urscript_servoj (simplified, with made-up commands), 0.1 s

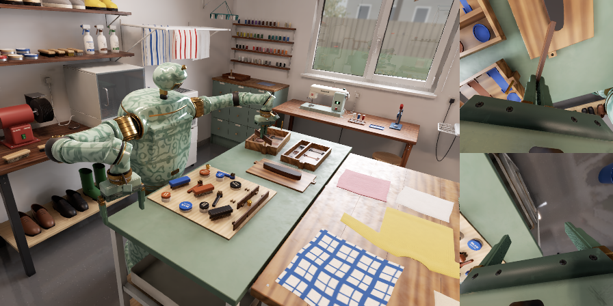R joints 131 81 -108 91 -131 128 -24, 432 -527 174, 1 0 -100, -21 -98 0, 110. L joints 106 79 -83 107 140 -127 40, 430 435 152, 1 -1 -100, -55 -84 0, 5. Torso joints 286. Base. Camera 1098 -997 757, -48 77 -42, 83 55 7
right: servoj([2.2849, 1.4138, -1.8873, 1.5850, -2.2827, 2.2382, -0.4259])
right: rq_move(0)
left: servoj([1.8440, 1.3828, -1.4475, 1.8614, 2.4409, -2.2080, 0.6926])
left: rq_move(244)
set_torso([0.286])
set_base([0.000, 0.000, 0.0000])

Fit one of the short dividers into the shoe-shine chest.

right: servoj([2.2852, 1.4137, -1.8875, 1.5857, -2.2838, 2.2387, -0.4256])
left: servoj([1.8357, 1.4840, -1.4346, 1.7727, 2.4302, -2.2462, 0.6647])
left: rq_move(255)
set_base([0.000, 0.000, 0.0001])
